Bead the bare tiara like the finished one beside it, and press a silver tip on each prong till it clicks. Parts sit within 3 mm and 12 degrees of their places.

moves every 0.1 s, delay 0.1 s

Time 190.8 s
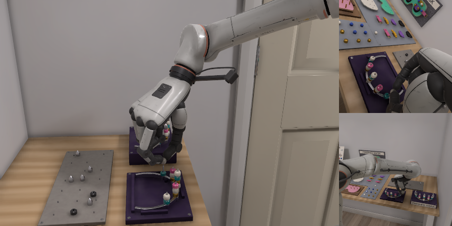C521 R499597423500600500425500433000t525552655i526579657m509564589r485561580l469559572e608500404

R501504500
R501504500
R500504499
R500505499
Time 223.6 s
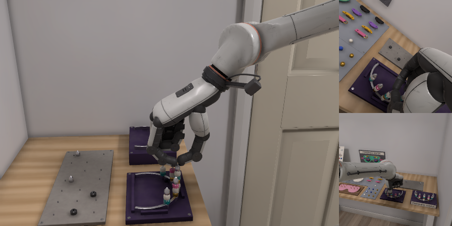C521 R507592411500600500400500491000t524557655i526576657m509561605r486557593l470555584e635498391

R501509500l501501497
R501512500i500497499m500500498
R501515500m500500498r500500499
R502517500t501504500
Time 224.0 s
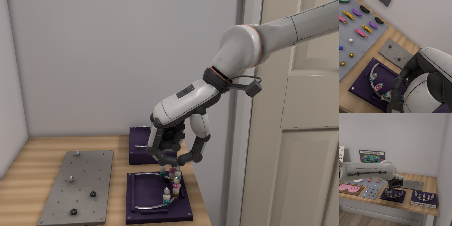C521 R507593411499600500400499491000t524556653i527577656m509562602r486557591l470556582e635498391

R502517500
hold
hold
hold
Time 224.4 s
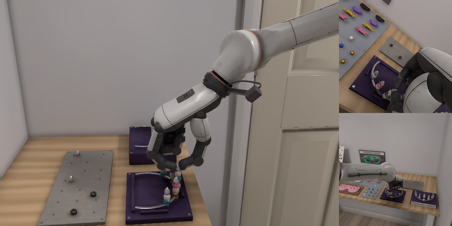C521 R508595411499600500400499491000t523554654i526579657m509562601r486557590l470556581e634498391

hold
hold
hold
hold
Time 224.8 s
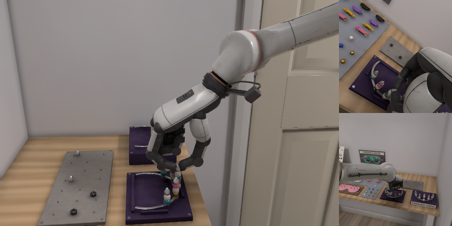C521 R508595411500600500400499491000t523553655i526579657m509562601r486557590l470556581e634498391

Rt502508497i501493498r499501499l500500499
hold
Rt502509497i501492498m500500499r500501498
hold
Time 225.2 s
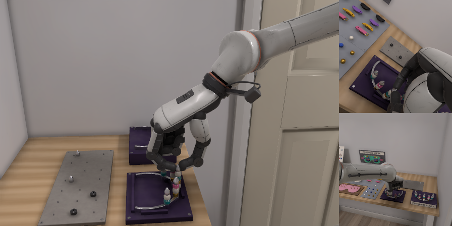C521 R508595411500600500400500491000t523554654i526579657m509562601r486558589l470556581e634498391

Rt502511496i501491497m500500498l500500499
hold
Rt503512495i502490496m500500498r499500499l500500498
hold
R501505499t501507498i501494498r500500499l500500499
R500502500t500501500i500499500m500500501r501500501l500500501
R499500500t500499500i500501500
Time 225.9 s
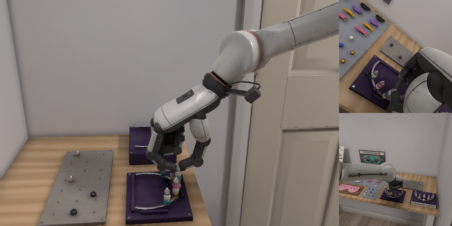C521 R508595411500600500400500491000t523554654i526579657m509562598r486558587l469556579e634498391

Rt500498500i500502500r500500501
R500500500t500498500i499502500
Rt500498500i499503500
Rt500497500i499503500
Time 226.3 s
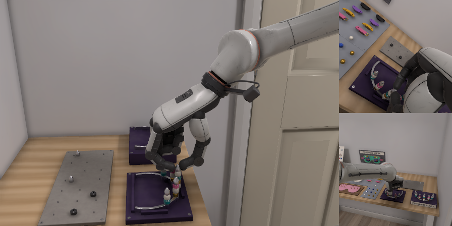C521 R507595411500600500400500490000t523551655i526581658m509562599r486558588l469556580e634498391

hold
Ri500502500m500500501
Rt501501500i500501499m500500503r500500503l501500502
Rt501501500
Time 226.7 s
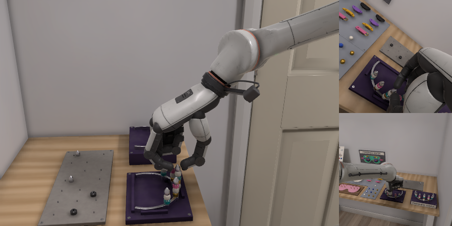C521 R507595411500600500400500491003t523548655i525584658m509562599r486558588l469556580e634498391

R501499500m500500503l500500502
R501494499i500499500m500500503r500500503l500500502
R502491498m499500503l500500502
R501492499r500499502
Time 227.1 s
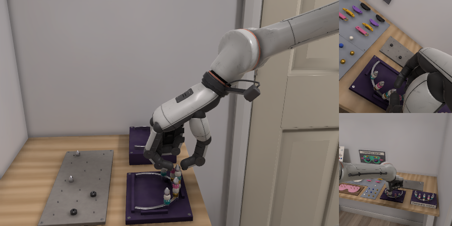C521 R507594411500600500400500491002t524549655i525585657m509561603r486558592l469556582e634498391

R500495500t500503500i500496500m500501502l501499502
R500498500t501505500i501494500l501499501
hold
R500501500t500504500i501494499
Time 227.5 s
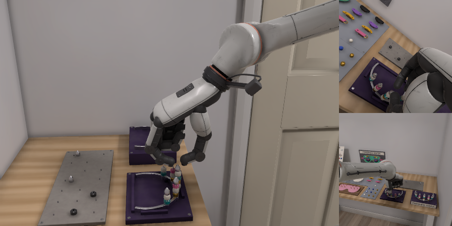C521 R508592411500600500400500491000t524552655i526582657m509562605r486557594l470555585e635498391

R500501500t500503500i501494500
R501504500t500503500i500495500
R501506500t500504500
R501509500t500503498i500496497m500500499
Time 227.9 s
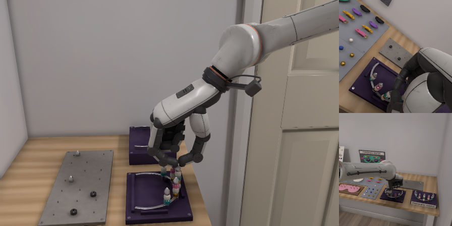C521 R508592411500600500400500491000t524555655i527576657m509562606r486557594l470555585e635498391

R502513500t501503498m500500497r499500498l500500498
R502516500r499500497
R502517500i501496499m500500497r500501497l500501497
hold
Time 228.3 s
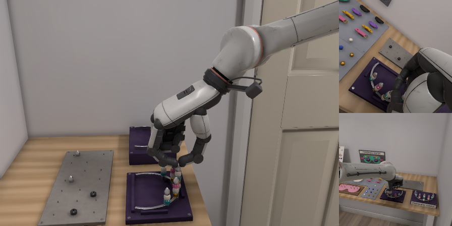C521 R507593411499600500400499491000t524555653i527576655m509562603r486557592l470555583e635498391

hold
Rm500499499r500500499
R502512500t500502500i500498500m500500499
R501508500t500499500i500499500m500500501r500500501
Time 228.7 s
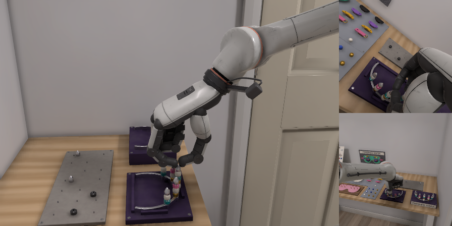C521 R507593411499600500400499491000t524554652i527576655m509562602r486558590l470556581e635498391

R501504500i500501500r500500501
R500501500t500498500i500502500m500500501
R500499500t500498500i500503500
R500498500t500498500i499503500
